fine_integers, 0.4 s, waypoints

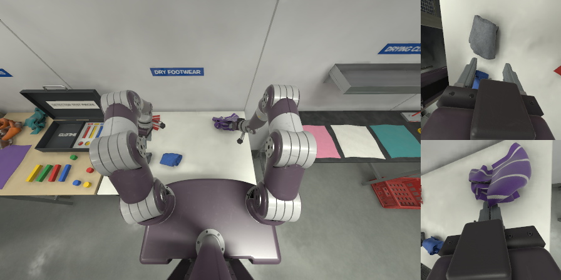R 538 -139 946, 54 36 -76, 14 -93 -33, 6. L 405 374 969, -36 23 -90, 92 -4 -38, 60. Base. Head 0 60. Camera 10 1 1687, 50 0 -87, 0 -100 0
53795,-13917,94581,-26447,-503,-8272,649,40472,37390,96925,-19924,-18326,1606,6040,0,0,0,3,10477

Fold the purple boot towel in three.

50958,-13867,96399,-27593,-3550,-6181,699,40457,37385,96939,-19928,-18330,1592,6040,11,-17,0,0,10477
